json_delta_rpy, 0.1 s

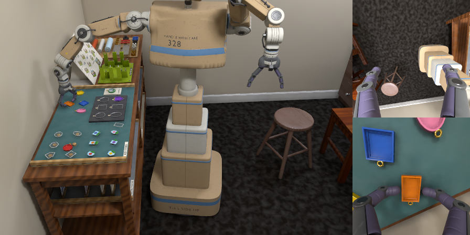R 118 -729 11, 0 0 -100, 91 -41 0, 41, tips 0 -29 130, 0 28 130. L 358 387 345, 0 0 -100, 0 -100 0, 126, tips 0 75 146, 0 -74 147. Base. Camera 1671 144 1070, -81 -11 -58, -12 99 -1

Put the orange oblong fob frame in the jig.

{"right": {"grip": 0.33}}
